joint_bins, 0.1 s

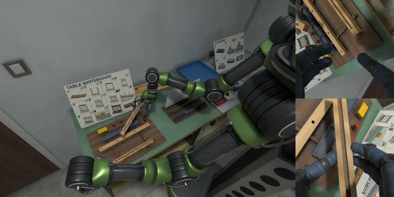R joints -29 24 83 20 -110 5, 574 133 165, 39 51 -76, 80 23 56, 16, tips 0 -17 145, 12 17 146, -12 17 146. L joints 45 18 96 0 -107 -114, 473 496 180, 29 -54 -79, -21 77 -61, 37, tips 0 28 145, 12 -27 146, -12 -27 146. Torso joints 679. Base. Camera 183 557 874, 40 -55 -73, -80 -60 1

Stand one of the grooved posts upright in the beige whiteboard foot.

131 129 129 119 130 112 4 128 128 128 128 128 128 128 128 128 128 128 128 128 128 128 76 128 128 128 128 128 128 128 128 128 128 128 128 128
